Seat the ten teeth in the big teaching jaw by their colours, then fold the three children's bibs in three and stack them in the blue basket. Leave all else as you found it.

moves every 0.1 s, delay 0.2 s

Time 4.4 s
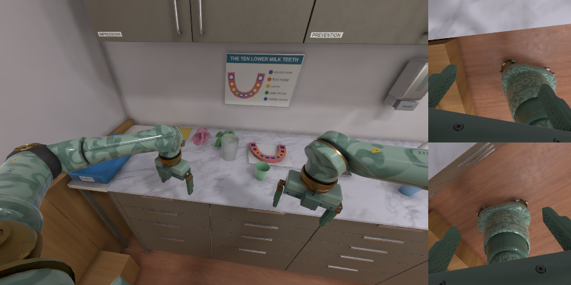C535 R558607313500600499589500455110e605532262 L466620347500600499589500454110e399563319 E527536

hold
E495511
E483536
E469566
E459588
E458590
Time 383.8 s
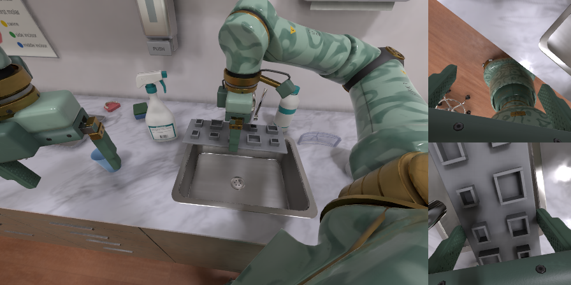C545 R513570328500600500486500401095e582533338 L443557290500600500595500530110e402497231 E462545

B499498500
B498497500
B497497500
B497497500
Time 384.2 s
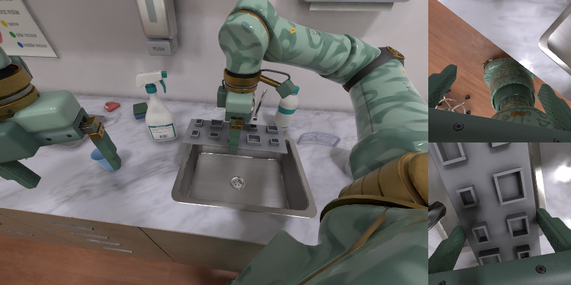C545 R513570328500600500486500401095e583533338 L444557290500600500595500530110e402497231 E462545

B497497500
B497496500
B496496500
B496497500
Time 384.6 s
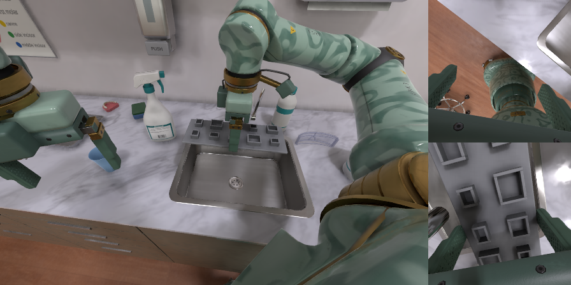C545 R513570328500600500486500401095e582533338 L444557290500600500595500530110e402497231 E462545

B497497500
B498497500
hold
B499499500
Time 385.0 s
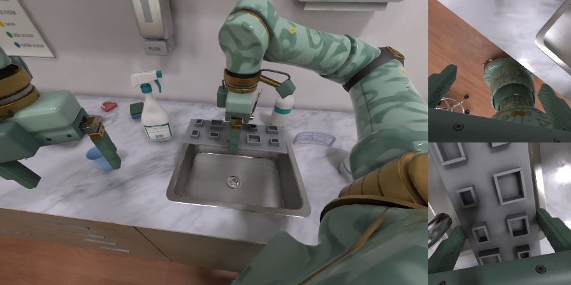C545 R513570328500600500486500401095e582533338 L444557290500600500595500530110e402497231 E462545

hold
hold
hold
hold
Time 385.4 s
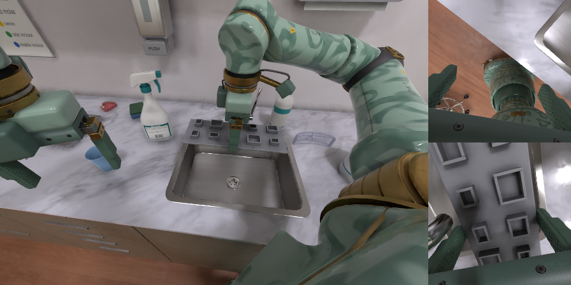C545 R513570328500600500486500401095e582533338 L444557290500600500595500530110e402497231 E462545

R501498499500500500500
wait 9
R500498499500500500500
hold
hold
hold
hold
R501495499 L501496499
R501488499e501492498 L501489498e504489497
R501479498501500501500e501484496 L501480498e506480494
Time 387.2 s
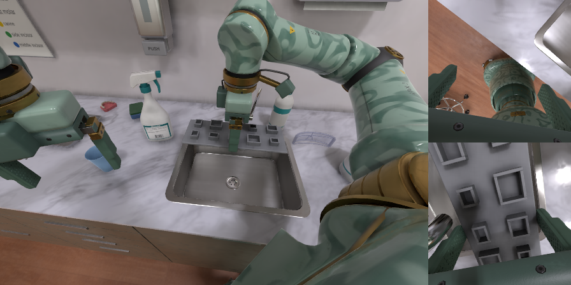C545 R513570328500600500487500401095e582533338 L444557290500600500595500530110e402497231 E462545

R501474498e500479496 L501475498501500501500e507476494
R501475498e500479496 L501476498e507478496
R500479500e500480496 L500481500500500500500e505481497
R499486501e500483497 L499489501e503486499
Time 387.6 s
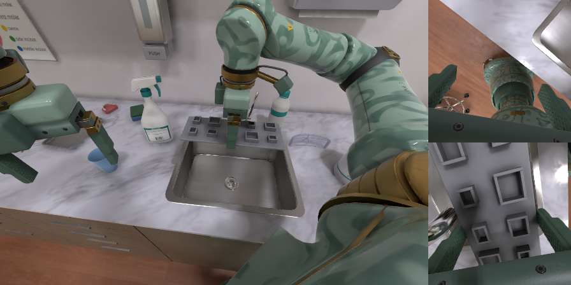C545 R511568330500600501487501401095e581534339 L442555292499600500595501530110e403496231 E462545

R499494501500500499500
R500499500 L499500500
hold
L500498500500500499500
